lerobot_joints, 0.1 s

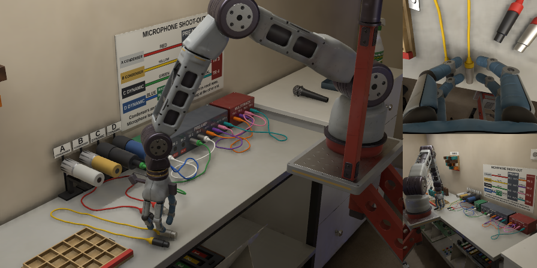R joints -52 57 97 0 26 126, 546 455 38, -1 0 -100, 27 -96 0, 23, tips 18 -20 146, 18 19 146, -18 19 146, -18 -20 146. Torso joints 549. Base. Camera -308 1359 866, 56 -72 -41, -79 -62 0
{"j1.pos": -52.2, "j2.pos": 56.6, "j3.pos": 97.4, "j4.pos": 0.4, "j5.pos": 26.3, "j6.pos": 126.4, "grip.pos": 18, "thumb_x.pos": 18.1, "thumb_y.pos": -20.2, "thumb_z.pos": 145.8, "index_x.pos": 18.4, "index_y.pos": 19.1, "index_z.pos": 145.5, "middle_x.pos": -18.4, "middle_y.pos": 19.1, "middle_z.pos": 145.5, "ring_x.pos": -18.4, "ring_y.pos": -19.6, "ring_z.pos": 145.6, "t1.pos": 549.2, "forward.pos": 0.0, "left.pos": 0.0, "turn_left.pos": 0.0}

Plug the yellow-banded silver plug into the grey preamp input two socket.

{"j1.pos": -52.2, "j2.pos": 58.7, "j3.pos": 96.6, "j4.pos": 0.0, "j5.pos": 24.9, "j6.pos": 127.2, "grip.pos": 21, "thumb_x.pos": 18.1, "thumb_y.pos": -21.5, "thumb_z.pos": 146.7, "index_x.pos": 18.4, "index_y.pos": 21.3, "index_z.pos": 146.4, "middle_x.pos": -18.4, "middle_y.pos": 21.3, "middle_z.pos": 146.4, "ring_x.pos": -18.4, "ring_y.pos": -21.8, "ring_z.pos": 146.4, "t1.pos": 549.2, "forward.pos": 0.0, "left.pos": 0.0, "turn_left.pos": 0.0}
